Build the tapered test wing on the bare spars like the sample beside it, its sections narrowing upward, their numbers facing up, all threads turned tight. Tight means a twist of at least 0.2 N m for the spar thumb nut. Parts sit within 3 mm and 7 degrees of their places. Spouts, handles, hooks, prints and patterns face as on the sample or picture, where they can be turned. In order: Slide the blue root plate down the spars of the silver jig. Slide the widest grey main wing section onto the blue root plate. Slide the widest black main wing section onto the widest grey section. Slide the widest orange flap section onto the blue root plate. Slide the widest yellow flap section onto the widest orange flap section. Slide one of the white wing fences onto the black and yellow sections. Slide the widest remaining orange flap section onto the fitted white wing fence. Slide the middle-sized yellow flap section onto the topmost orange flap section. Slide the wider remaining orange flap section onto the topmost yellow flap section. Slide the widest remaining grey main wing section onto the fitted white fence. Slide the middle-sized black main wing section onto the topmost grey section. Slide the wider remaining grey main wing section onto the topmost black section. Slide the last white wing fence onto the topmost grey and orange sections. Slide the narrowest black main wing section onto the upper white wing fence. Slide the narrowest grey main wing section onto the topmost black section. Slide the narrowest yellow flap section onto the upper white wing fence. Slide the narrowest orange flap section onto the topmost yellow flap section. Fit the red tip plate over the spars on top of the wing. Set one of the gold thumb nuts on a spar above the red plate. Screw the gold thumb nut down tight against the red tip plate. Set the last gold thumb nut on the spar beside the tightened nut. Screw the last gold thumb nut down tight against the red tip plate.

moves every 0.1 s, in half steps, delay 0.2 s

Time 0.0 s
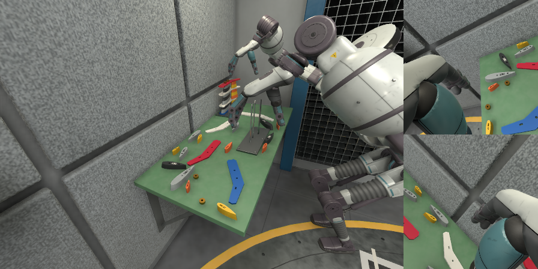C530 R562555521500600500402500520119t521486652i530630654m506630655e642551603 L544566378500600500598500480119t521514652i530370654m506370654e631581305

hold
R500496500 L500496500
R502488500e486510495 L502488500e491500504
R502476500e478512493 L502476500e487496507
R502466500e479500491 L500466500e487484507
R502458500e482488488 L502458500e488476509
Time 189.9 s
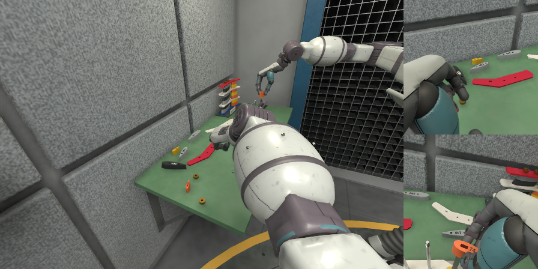C530 R590584510482596477437507578010t522542653i533573655m508571654e731543496 L525600391524589538586499448035t523480640i524404641m508445592e542560240

R500510500e498506500
R500510500e498506500
R500510500t502524492e500504500
R500510500
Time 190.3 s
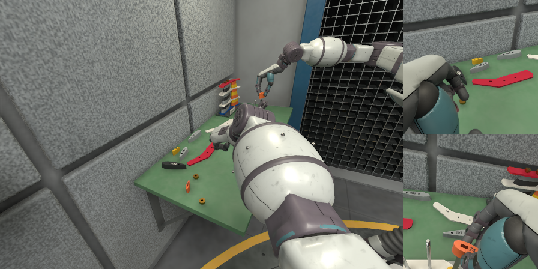C530 R590585510481595477437506577010t522542653i533573655m508571654e731543496 L525601391524589538586499448035t523480640i524404641m508445592e542560240

R500510500
R500508500
R500510500
R500510500
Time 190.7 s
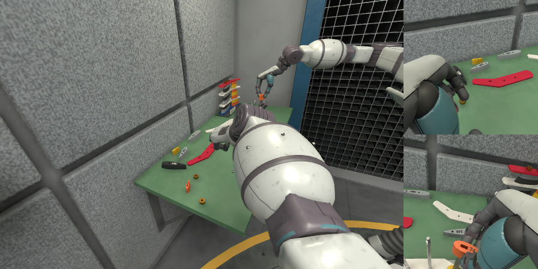C530 R590588510481595477437507577010t522541653i533573655m508571654e731544496 L525601391524589538586499448035t523480640i524404641m508445592e542560240

R500510500
R500510500
R500508500
hold
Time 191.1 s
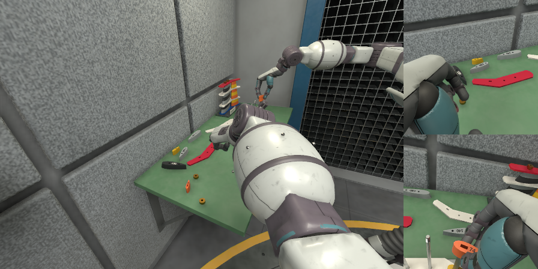C530 R589590510481595477437506577010t522541653i533573655m508571654e731544496 L525601391524589538586499448035t523480640i524404641m508445592e542560240

hold
hold
R500508500
R500520500
R500540502
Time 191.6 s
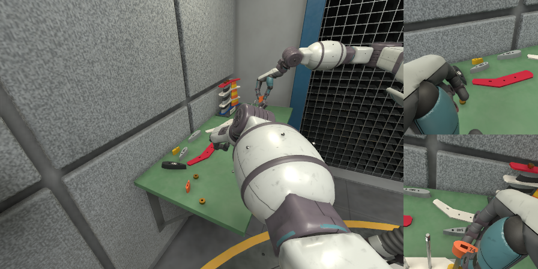C530 R589591510481595477437506577010t522541653i533573655m508571654e731544496 L525601391524589538586499448035t523480640i524404641m508445592e542560240

R500556502
R500564500
R500562500e496502501
R500552500t501525492m500488494e499506502
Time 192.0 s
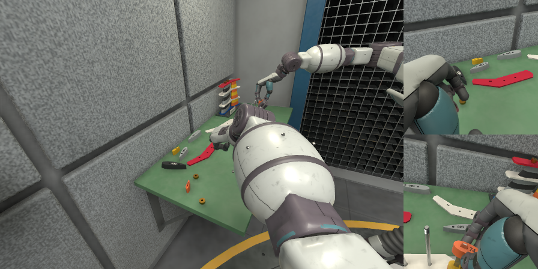C530 R590599510482595476437507577010t522541653i533573655m508571654e732543496 L525601391524589538586499448035t523480640i524404641m508445592e542560240

R500544500
R500528500t501526490i498484493m500487493
R502526500t502531489i498483493m499486493
R500514500t501525491i498485494m499488494
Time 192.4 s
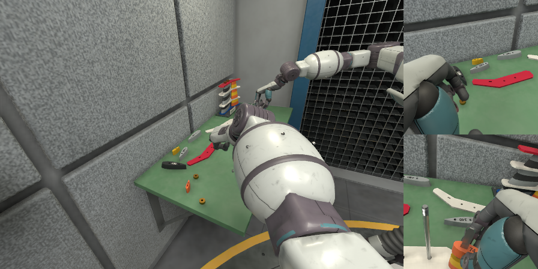C530 R589610510481595476437507577010t521541654i533572654m509571654e731544496 L525600391524589538586499448035t523480640i524404641m508445592e543559240

R500508500
Rt502526491i497485494m499487494
Rt502530488i497483493m499485492
Rt503534486i497481492m499484491
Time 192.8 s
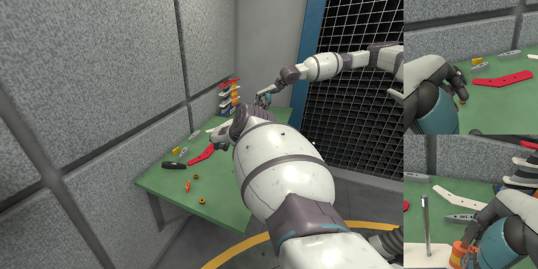C530 R589613510481595476437507577010t521541654i534572654m509571654e730543497 L525601391524589538586499448035t523480640i524404641m508445592e543560240

Rt503535486i497480492m498483491
Rt502527490i497485494m498487493
Rt500509497i498495498m499495498
Rt500499500i499500500m501500500
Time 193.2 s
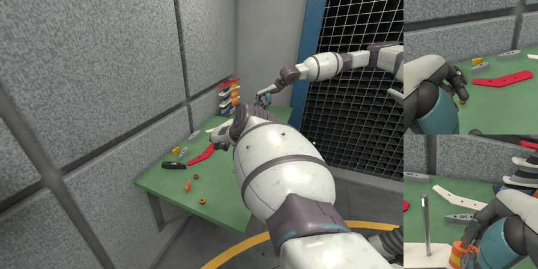C530 R590613510481595477437506577009t522542653i534572654m509571654e730543497 L525601391524589538586499448035t523480640i524404641m508445592e543560240

Ri500501500m501501500
Rt500499500i500501500m501501500
Ri500501500m500501500
Rt500498500i500503500m500503500
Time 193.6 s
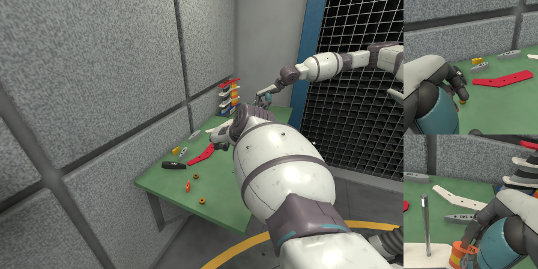C530 R589613510481595477437506577013t521539654i533573655m509572654e730543497 L525601391524589538586499448035t523480640i524404641m508445592e543560240

Rt500495500i500507500m500508500
Rm500508500
Rt500498500i500504500m500505501
hold
hold
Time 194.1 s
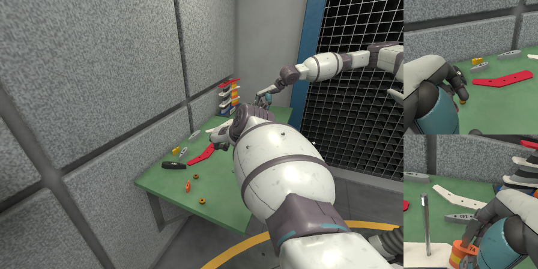C530 R590614510481595476437507577024t521535654i533580655m509579654e730543497 L525601391524589538586499448035t523480640i524404641m508445592e543560240

Rt500501500
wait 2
R505486505
R510468508502500500500
R508440506503492497500
R497416497505484497500
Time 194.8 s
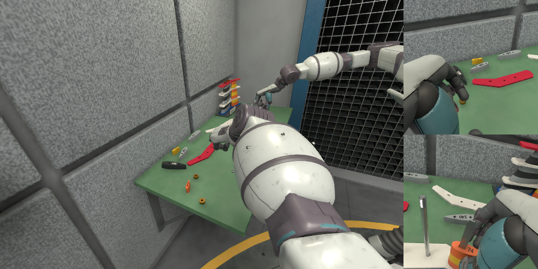C530 R590612511481595477437506577025t521535654i533581655m509581655e731543496 L525601391524589538586499448035t523480640i524404641m508445592e543560240

R471404476507476494500e470500512
R443406455509470494500e441502526
R423416441511468493500
R413428434513466493500
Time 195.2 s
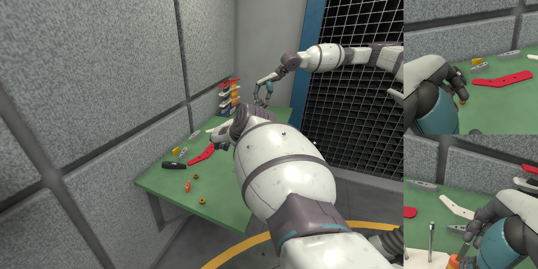C530 R588594508487597479427505568025t521535654i533581655m509581655e730543497 L525601391524589538586499448035t523480640i524404641m508445592e542560240

R409454426513464493500
R405472421512464497500
R404490417512464497500
R405500413514464498500
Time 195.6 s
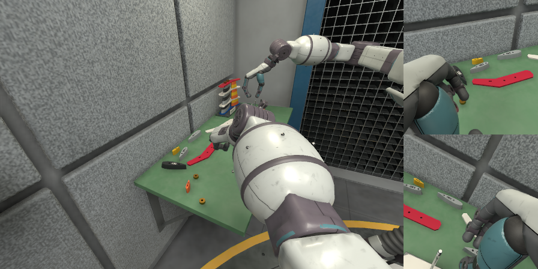C530 R569581494496599486412503548025t521535654i533581655m509581655e710541504 L525601391524589538586499448035t523480640i524404641m508445592e542560240

R408500408512466499500e389484510
R415492404511470501500
R423482402511474501500
R431480402509480502500
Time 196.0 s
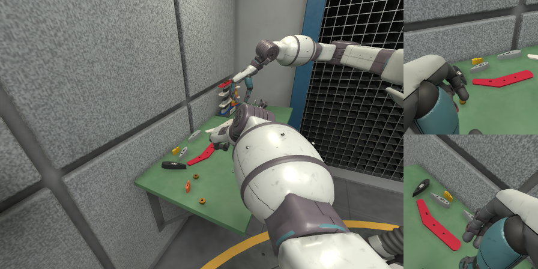C530 R549580475501600495403502523025t521535654i533581655m509581655e686538507 L525601391524589538586499448035t523480640i524404641m508445592e542560240

R446482419504488501500
R462488442e440488491
R479492466e467486494
R490496484
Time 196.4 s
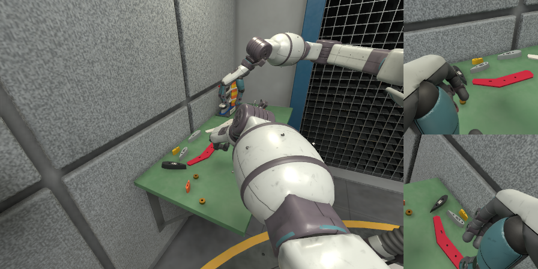C530 R536576456501600501401501511025t521535654i533581655m509581655e664535506 L525601391524589538586499448035t523480640i524404641m508445592e542560240

hold
R500500500
hold
hold
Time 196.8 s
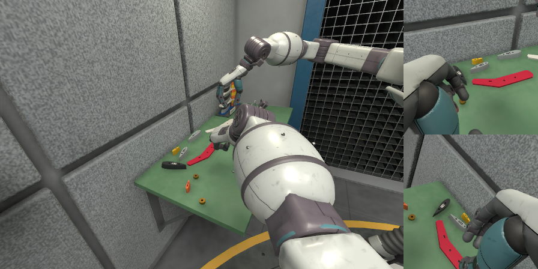C530 R534575453500600501401500511025t521535654i533581655m509581655e659534505 L525601391524589538586499448035t523480640i524404641m508445592e542560240

B500500499
B504502492
B511505479
B519508464
B526511451
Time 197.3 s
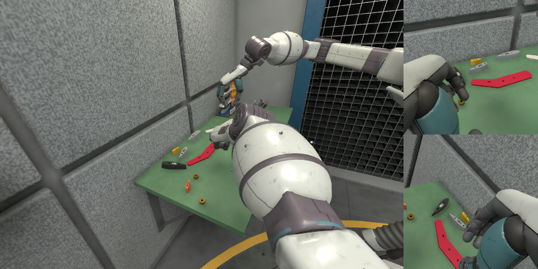C530 R535575455500600501401500513025t521535654i533581655m509581655e660534505 L525600393525589538585499447035t523480640i524404641m508445592e541560241

B532513440
B536514433
B537515429
B537515428
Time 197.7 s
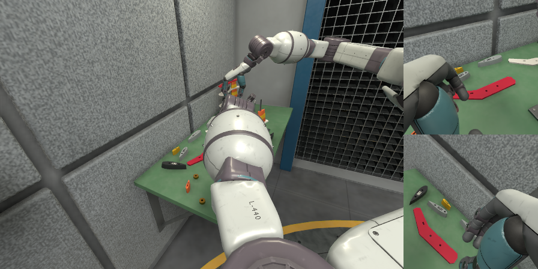C530 R543575476500600501404500528025t521535654i533581655m509581655e673534505 L524601416530589534575499434035t523480640i524404641m508445592e519560261

B536515430
B534513436
B529511445
B522509457
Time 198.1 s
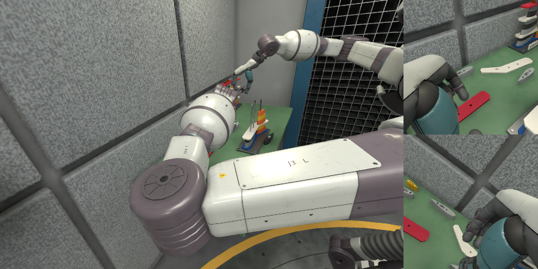C530 R559575501500600501412500548025t521535654i533581655m509581655e693534502 L528601447537589526560499420035t523480640i524404641m508445592e490560296

B515507471
B507503486
hold
hold
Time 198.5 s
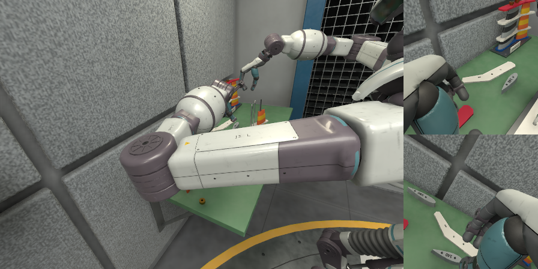C530 R570576514501600500418500558025t521535654i533581655m509581655e705534499 L533601464540589521550499413035t523480640i524404641m508445592e476560322

hold
hold
hold
hold
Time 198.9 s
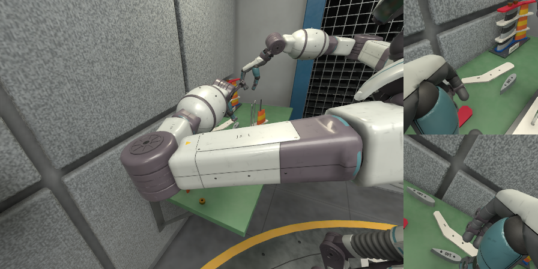C530 R571575514500600501418500558025t521535654i533581655m509581655e706534498 L533600463539589522550499413035t523480640i524404641m508445592e476560323

hold
hold
Li500499500
Lt500504504i500494506m500500508
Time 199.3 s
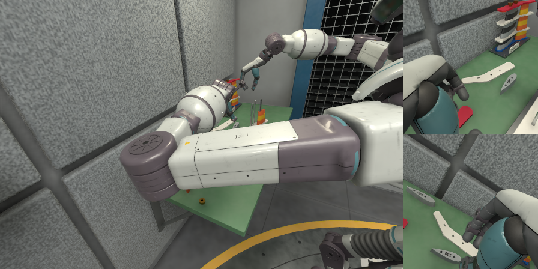C530 R570575514501600500418500558025t521535654i533581655m509581655e706534498 L533601464540589522550499413035t523480640i524404641m508445592e476560323

Lt503515511i503482512m499492531
Lt497525513i507472512m499460555
Lt499527508i508475506m501433552
Lt497519502i504489502m503439530
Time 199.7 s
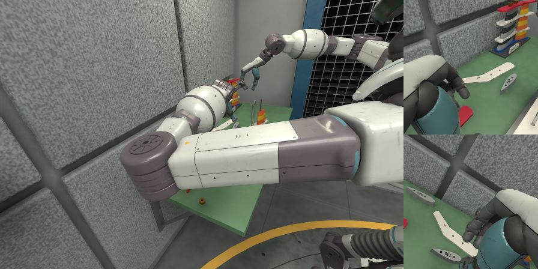C530 R570575514501600500418500558025t521535654i533581655m509581655e706534498 L533601464540589522550499413051t525489647i525391651m507444612e476560323

Lt500509499i504495499m501460507
Lt499504499m500482500
hold
hold
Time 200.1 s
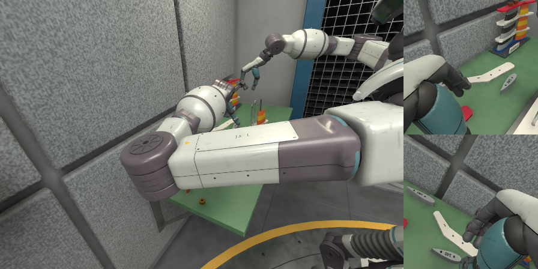C530 R571575514501600500418500558025t521535654i533581655m509581655e706534498 L533601464540589522550499413117t522512652i532374655m510376655e476560323

hold
L491510506499500502500t500491502i501501500m500503500
L477522514497498505500t500488502i501504500m500507500
L455542526493494512500t500486501i500507499m500510500
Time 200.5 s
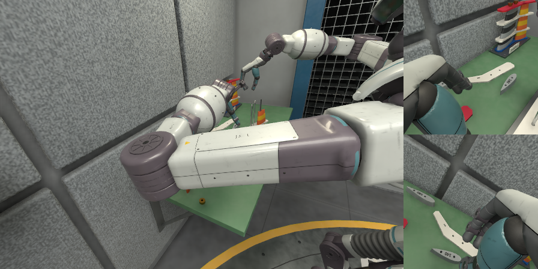C530 R571575514501600500418500558025t521535654i533581655m509581655e706534498 L533601464539589522550499413119t521513652i533375655m509370655e476560323

L439558536490492517500t500488500i500504498m500511500
L427570546487492522500t500490500m500511500e509502551
L422576549484490527500t500491500i500503499m500511500e512498561
L418576550483488529500t500490500i500506500m500511500e516502568
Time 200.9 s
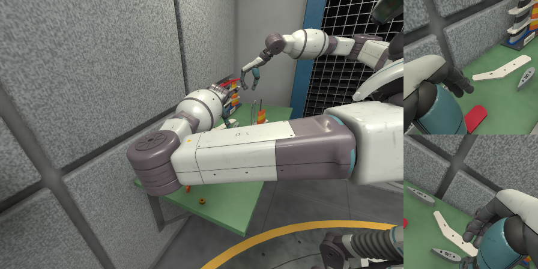C530 R571575514501600501418500558025t521535654i533581655m509581655e706534498 L522611470530594518554499416094t522497653i533384655m509381655e477562328

L420576550482488527500t500489500i500510500m500511500e518508570
L427568546486490524500t500490500i500511500m500511500e519508567
L436560541487492522500t500493500i500511500m500511500e521510559
L448546532492494517500t500499500i500511500m500505500e518508545
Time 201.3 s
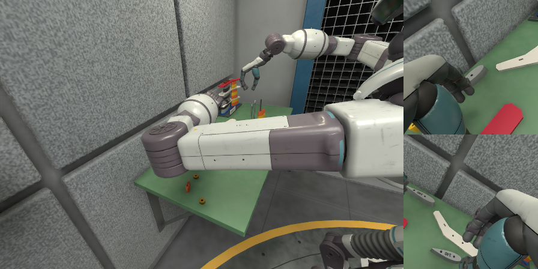C530 R571575514501600501418500558025t521535654i533581655m509581655e706534498 L504628480511599506560498420071t522485654i533392655m509395655e480562342

L464534522495496512500t500499500i500505500m500504500
L478520512t500503500i501500500m500501500
L489508507499498504500t500494499i500502500m500505499
L495502503t499500500i500502500m500501500
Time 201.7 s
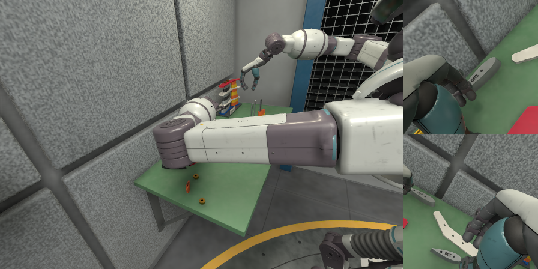C530 R570575514501600500418500558025t521535654i533581655m509581655e706534498 L494637486501600500563499422058t522481654i533403655m509403655e483564352

Lt500496500m500502500
L500500500t500501500m500498500
hold
hold
Lt519493501i501487500m500494502
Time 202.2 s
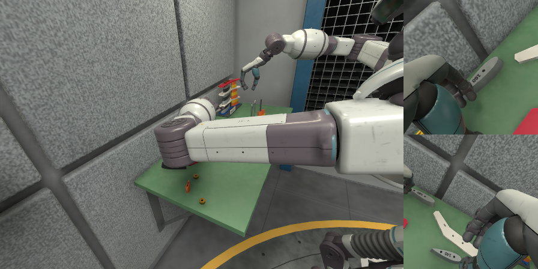C530 R571575514501600500418500558025t521535654i533581655m509581655e706534498 L493638486500600500563500423054t521479653i533404655m509405654e484565353

Lt552466492i503460494m500475503
Lt566439472i504433477m499445497
Lt547420452i502439471m498426481
Lt503419443m498439475
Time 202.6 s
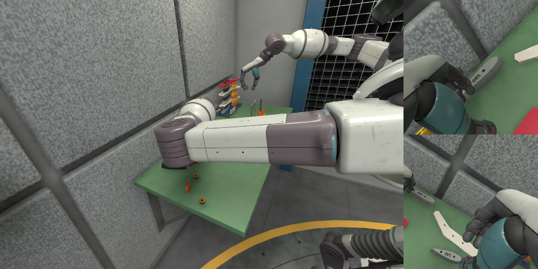C530 R570575514501600500418500558025t521535654i533581655m509581655e706534498 L493638486500600500563500423059t556463652i535379653m509389658e484565353

Lt482446461i500486488
Lt484476483i501491491m499487489
Lt489494499i501494493m499490490
L502502501t496498500
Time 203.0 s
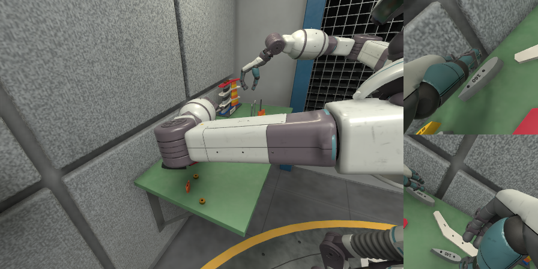C530 R571575514501600500418500558025t521535654i533581655m509581655e706534498 L493638486500600500564500423031t579375592i537328626m507319634e484565353

L513506509t498499500
L523510519t501500500i500499499
L539516529
L546524536t501500500e523514542
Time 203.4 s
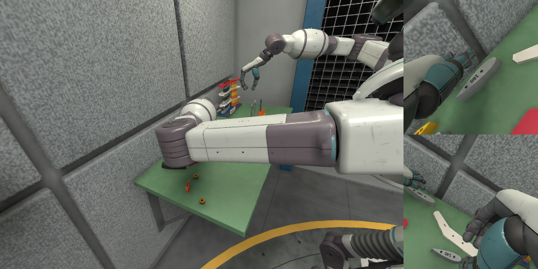C530 R570575514501600501418500558025t521535654i533581655m509581655e706534498 L495639488500600500563500423035t574373592i538323620m506310626e484565354

L544536534t498499500e523516542
L532542527500500500500e521520534
L518536514
L505520505
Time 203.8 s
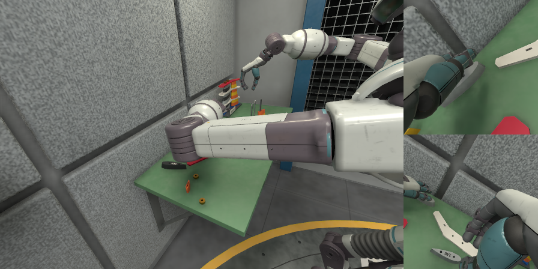C530 R571575514501600500418500558025t521535654i533581655m509581655e706534498 L503645495500600500563500423036t575373592i538323619m506310626e489568362

hold
Lt501500500
hold
hold
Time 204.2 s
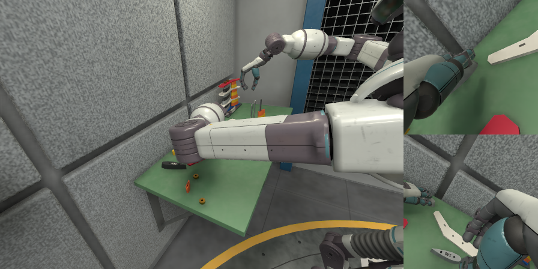C530 R570575514501600500418500558025t521535654i533581655m509581655e706534498 L505649496500600500563500423036t573372592i538323619m506310626e491571365

L500502500
L501506498t498499500
L501508498
L501510498
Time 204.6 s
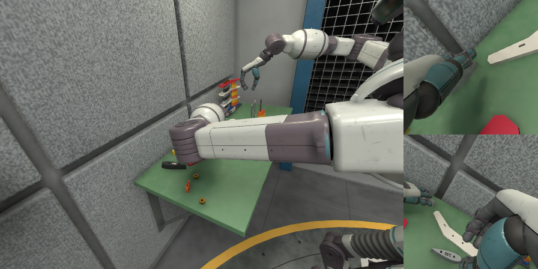C530 R571575514501600500418500558025t521535654i533581655m509581655e706534498 L505649496500600500563500423037t576373592i538323619m506310626e491571365

L501510498t501500500
L503510497t501500500
L503508497
L501508498
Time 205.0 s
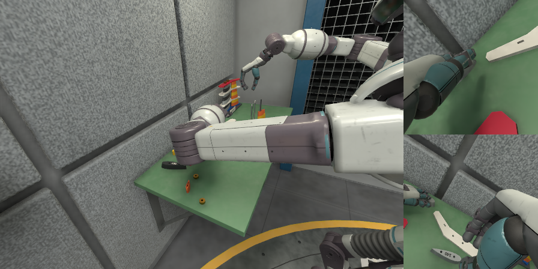C530 R571575514501600500418500558025t521535654i533581655m509581655e706534498 L505651495500600500563500423036t575373592i538323619m506310626e491573364

L500508498t499500500
L500508500t497499500
L500508500
L500508500m500501501
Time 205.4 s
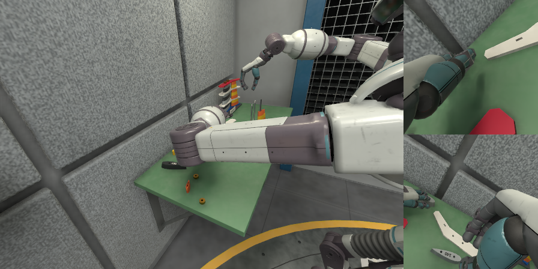C530 R571575514501600500418500558025t521535654i533581655m509581655e706534498 L506653495500600500563500423036t574373592i538323619m506310625e491574364

L500508500
L500500500500500500500
Lm501503503
hold
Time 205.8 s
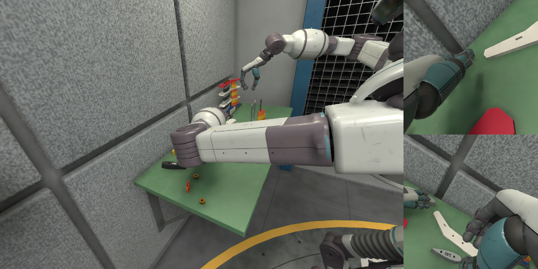C530 R571575514501600500418500558025t521535654i533581655m509581655e706534498 L506654495499600501563501423036t572372592i538323619m506309624e491575364

hold
Lm500502502
L500502500m500502503
hold
L501502498498500499500
L503504495495500497500
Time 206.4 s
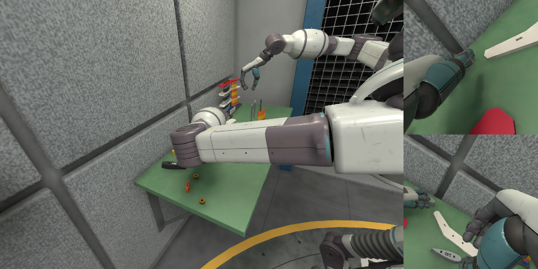C530 R571575514501600500418500558025t521535654i533581655m509581655e706534498 L506653495499600501563501423035t572372592i538323619m506310625e491575364

L504504491
L509504485
L511504479
L511504479
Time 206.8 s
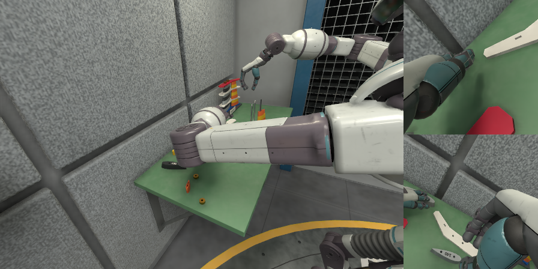C530 R571575514501600500418500558025t521535654i533581655m509581655e706534498 L506653494499600500563500423036t572372592i538323619m507309625e491574363

L511504479m500504504
L511504479
L508502483m499504505
L506502490m499504505
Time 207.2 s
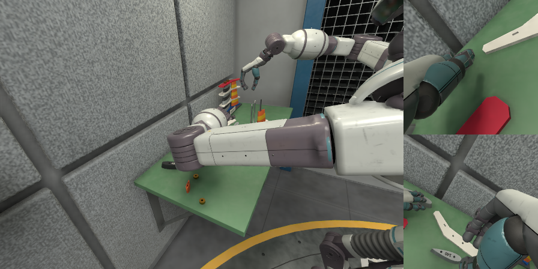C530 R571575514501600500418500558025t521535654i533581655m509581655e706534498 L509653489499600500563501423036t572372592i538323619m507309624e490575360

L503500495m499505505
L501498498
L500490500
L500482500m500504504e497484503
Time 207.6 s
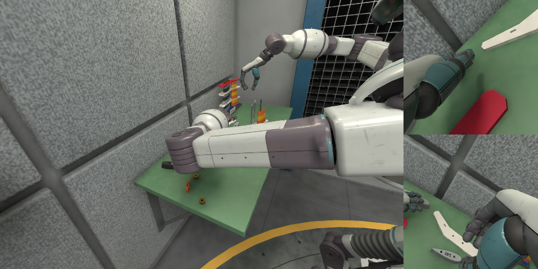C530 R571575514501600500418500558025t521535654i533581655m509581655e706534498 L510653487499600500563501423036t572372592i538323619m506310625e489575358

L500470502m500502503e495476503
L500460502m500498498e494476501
L500458500500500498500m500496497e494478500
L500460500m500497497
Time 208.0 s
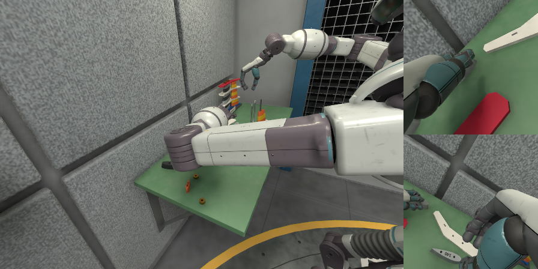C530 R570575514501600500418500558025t521535654i533581655m509581655e706534498 L510649487500600499563500423033t572372592i538323619m506314630e488573358

L500472500
Lm500500499
hold
hold
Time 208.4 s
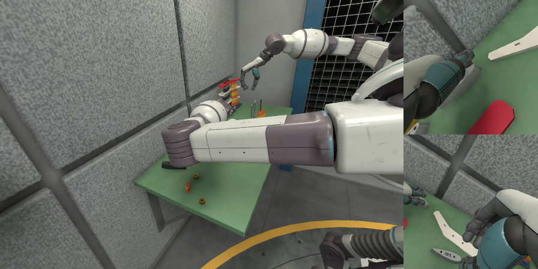C530 R571575514501600500418500558025t521535654i533581655m509581655e706534498 L510641487501600499563499423035t572372592i538323619m506311627e487569358

hold
Lt505503501i500503503m500501501
Lt524526516i499512513m501509509
Lt525561539i497530526m502529522
Lt497595556i496541530m503539524
